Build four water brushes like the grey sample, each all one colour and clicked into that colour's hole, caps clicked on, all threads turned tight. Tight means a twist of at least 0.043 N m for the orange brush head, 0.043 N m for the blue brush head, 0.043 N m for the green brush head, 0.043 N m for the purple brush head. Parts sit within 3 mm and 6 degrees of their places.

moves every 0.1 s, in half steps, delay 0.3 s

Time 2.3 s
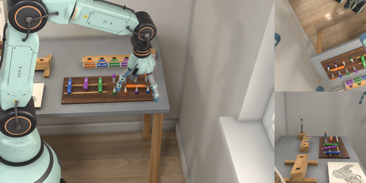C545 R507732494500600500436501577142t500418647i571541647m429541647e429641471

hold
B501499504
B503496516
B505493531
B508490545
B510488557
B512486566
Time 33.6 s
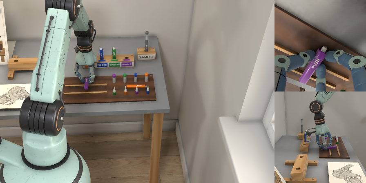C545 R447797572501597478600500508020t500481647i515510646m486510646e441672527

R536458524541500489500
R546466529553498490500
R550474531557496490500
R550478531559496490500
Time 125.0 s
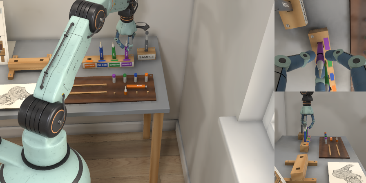C545 R491775608500600501441500420020t500482646i516509646m484509647e461686531

Rt500504500i496498500
Rt500501499i498499499m503498498
Rt500504497i494496496m509495496
Rt500508495i490494493m514492493
R500500500500508500500i489494494
R502500500498548500500m512494494
R502502500498594500500i489495494
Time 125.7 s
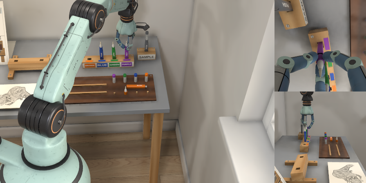C545 R491775608500600500440500420011t500486646i512507647m488507646e461686531

R500502500500614498500t500509496i487494493
R500500500500618498500t500510495i486493491m514493492
R500502500500618500500i484492490m515492491
R500502500498618502500t500511494
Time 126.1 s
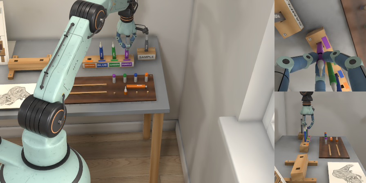C545 R491775608500600500416500446009t500487646i512506646m490506646e461686531

R500500500498618502500
R500502500500618500500
R500502500500618500500
R500500500498618500500
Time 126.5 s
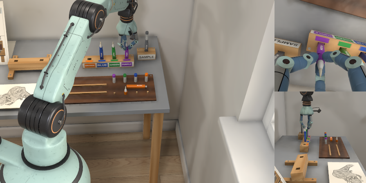C545 R492775608500600500405500532009t500488645i512506646m490506646e461686531

R500502500498618500500
R500502502500618500500
R500502500500618500500
R500502500500618500500
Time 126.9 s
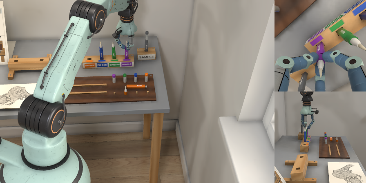C545 R492775607500600500465500594009t500488645i512506646m490506646e461687531

R500502500500618500500
R500502500500618500500
R500502500498618500500
R500502500498618500500
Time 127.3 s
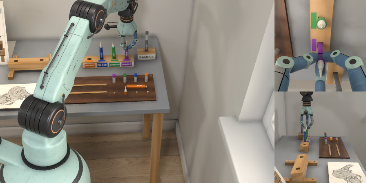C545 R492776607500600500551500586009t500488645i512506646m490506646e461686531

R500502502500620500500
R500502500500618500500
R500502500500618500500
R502502500500618500500
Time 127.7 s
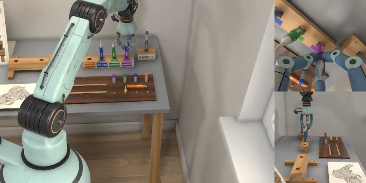C545 R491776607500600499599500514009t500488645i512506646m490506646e461687531

R502502500500618500500
R500502500500620500500
R500502500498620500500i484492490m515493492
R500502500498610500500
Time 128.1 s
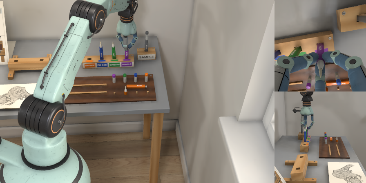C545 R491776607500600500574500432009t500488645i512506646m490506646e461686531

R500502500500568500500
R500502500500524500500
hold
hold
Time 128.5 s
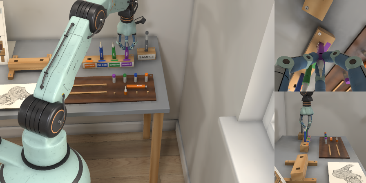C545 R491776608500600500495500400009t500488645i512506646m490506646e461687531

Rt500508496i487494493m512495494
R500500500t500503499i496498498m504498498
Rt500499500i501500500m499500500
R500498500500492500500t500497500i503501500m497502500
R500498500500450500500t500496500i503502500m497502500
R500500502502406500500
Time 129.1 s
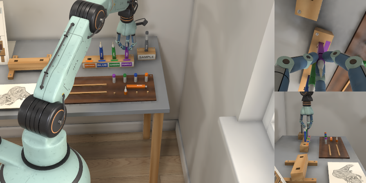C545 R491776607500600500484500401010t500487646i512506646m489506646e461686531

R500500502502386500500t500499500i501501500m497502500
R502500500502382500500t500499500i501501500
R500500500500382500500t500498500m498501500
R500500500500382500500t500498501
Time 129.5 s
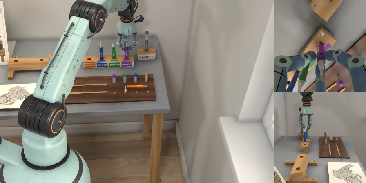C545 R491775608500600500531500405017t500483646i515508646m486508646e461686531

R500500500502380500500
R500500500502382500500i500501501
R500500500500384500500m499500500
R500500500500382500500
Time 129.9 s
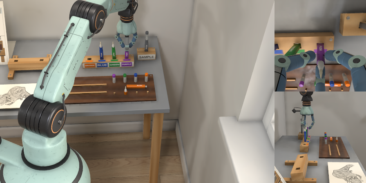C545 R491775608500600500594500465021t500482646i516509646m484509646e461687531

R500500500502380500500
R500500500502382500500
R500500500500382500500
R500502500500382500500
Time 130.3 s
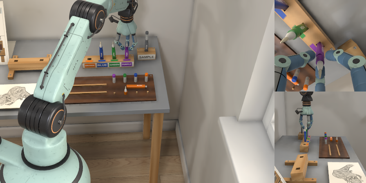C545 R491775608500600500586500551022t500481647i516510647m484509646e461687531

R500502500500382500500
R500500500500382500500
R500500500500382500500
R500500500500382500500
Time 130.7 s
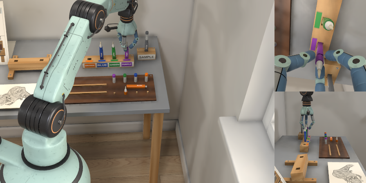C545 R491776608500600500515500599022t500481647i516510647m483509646e461686531

R500500500502382500500
R500500500502380500500
R500500500500382500500
R500500500500382500500
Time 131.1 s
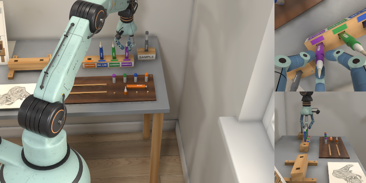C545 R491776608500600500432500573022t500481647i516510647m483509646e461687531

R500500500502382500500
R500500500502382500500
R500500500500382498500
R500500500500390498500
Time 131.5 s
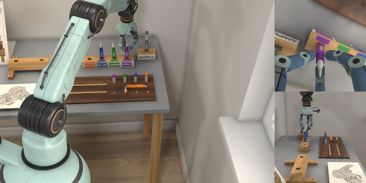C545 R491776608500600500400500493022t500481647i516510647m483509646e461687531

R500500500500432500500
R500500500500476500500
hold
hold
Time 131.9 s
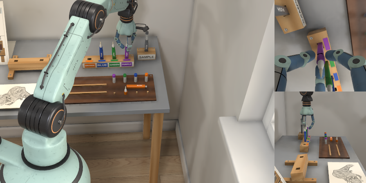C545 R491776608500600500437500422022t500481647i516510647m483509646e460686531

Rt500505500i495497500m504498500
hold
Rt500505500i495497499m504498500
Rt500505500i497498499m504498500
Rt500505500i499499499m504498500
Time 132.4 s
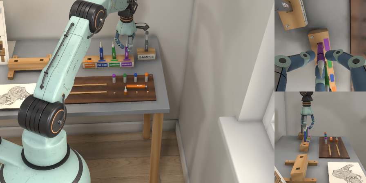C545 R492776608501600500441500419020t500482647i515509647m484509646e460686531

Rt500501499i498499499m501500499
Rt500505497i492495496m507496496
Rt500510494i486491492m512493492
R500500500500508500500t500509495m511493493
R500500500500550500500i488493493m510494494
R500502500500594500500
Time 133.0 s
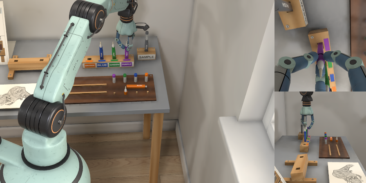C545 R492776608500600500441500419012t500487647i512508647m488507646e460686531

R500502500500612500500t500509495i488492493m510493494
R500500500500618500500t500511495i486491492m512492493
R500500500500620500500t500512494i485490491m513491492
R500500500500618500500i484490490m514491491
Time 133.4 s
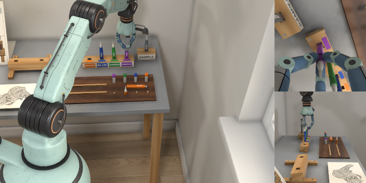C545 R492776608500600500416500446010t500488646i511507646m489507646e460686531

R500500500500618500500
R500500500500618502500
R500500500500618502500
R500500500498618500500
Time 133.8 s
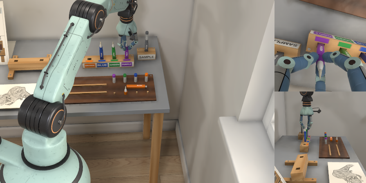C545 R491776608501600500405501531009t500488646i511507646m489507646e460686531

R500500500498618500500
R500500500500618500500
R500500500500618500500
R500500500500618500500
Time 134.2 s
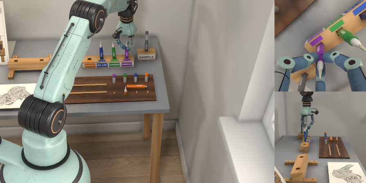C545 R491776608500600500465500594009t500488646i510507646m489507645e460687531

R500500500500618500500t500513493m513490492
R500500500500618500500
R500500500500620500500
R500500500500618500500
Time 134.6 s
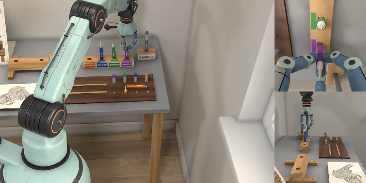C545 R491776608500600500551500586009t500488646i510507646m489507645e461687531

R500500500500618500500
R500500500498618500500
R500500500498616500500i486489490
R500500500500618500500
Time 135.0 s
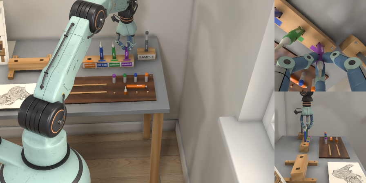C545 R491776608500600500599500514009t500488646i510507646m489507646e461687531

R500500500500620500500
R500500500500618500500
R500500500500618500500
R500500500500610500500
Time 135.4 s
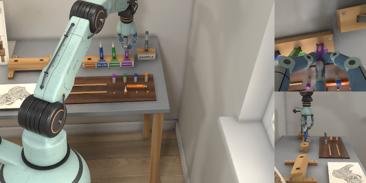C545 R491776608500600500574500432009t500488646i510507646m489506646e461687531

R500500500498570500500
hold
R500500500500504500500
hold
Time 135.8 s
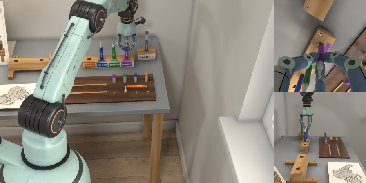C545 R491776608500600501496501400009t500488646i510507646m489506646e461686531

hold
Rt500510495i489491493m510492494
R500498500t500503498i496497498m503497498
Rt500499500i501501500m499501500
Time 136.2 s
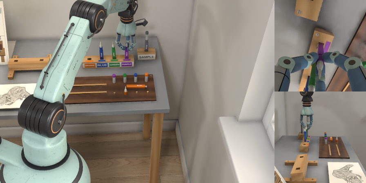C545 R491776608500600500485500401009t500488646i510507646m489506646e461687531

R500498500500492500500t500497500i503502500m497502500
R500498500500456500500t500496500i503502500m497502500
R500498500500418500500
R500500500500398500500i502501500
R500500500502396500500t500499500i502501500
R500500500502396500500t500499500m499500500
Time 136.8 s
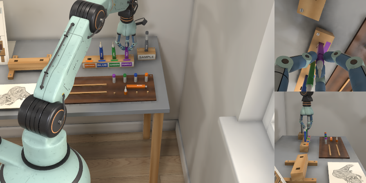C545 R491776608500600500499500400015t500484646i513508646m487508646e461686531

R500500500500396500500
R500502500500396500500i501500500
R500500502502396500500
R500500500502396500500
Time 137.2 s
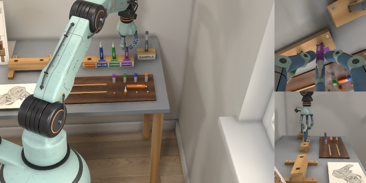C545 R491776608500600500569500428019t500482646i515509646m485509646e461686531

R500500500500396500500
R500500500500396500500
R500500500500396500500
R500500500500396500500
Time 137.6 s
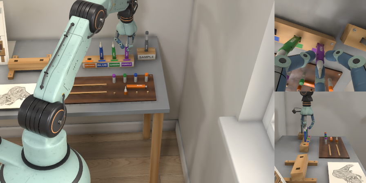C545 R491776608500600500600500498020t500482646i516509647m485509646e461686531

R500500500500396500500
R500500500500396500500
R500500500500402500500
R500500500500438500500
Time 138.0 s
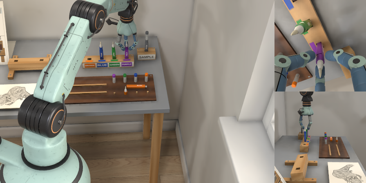C545 R491776608500600500572500570020t500482646i516509647m485509646e461687531

hold
hold
hold
Rt500505500i496497500m503498500
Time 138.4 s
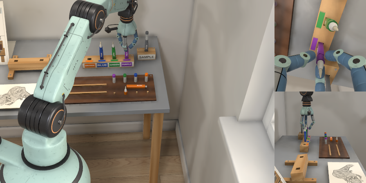C545 R491776608500600500515500599020t500482646i516509647m485509646e460687531

hold
Rt500505500i496497500m503498500
Rt500505500i495498500m504498500
Rt500500499i499500500
Rt500502499i497498498m502500499
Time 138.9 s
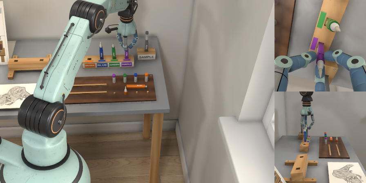C545 R491776608500600500514500599015t500485647i514508647m486508646e460687531

Rt500506497i492495495m506497496
R500502500t500509497i489493494m509495495
R500502500500522500500
R500502500500564500500i490494495
R500502500500592500500t500507496
